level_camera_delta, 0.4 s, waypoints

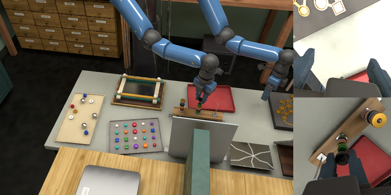R 268 916 845, 0 100 0, -72 0 70, 24. L 627 941 911, 0 100 0, -71 0 -71, 94. Base. Camera 1078, 0 73 68, 100 0 0

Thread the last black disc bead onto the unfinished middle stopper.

R500506501500500500490 L500500500 B500500500
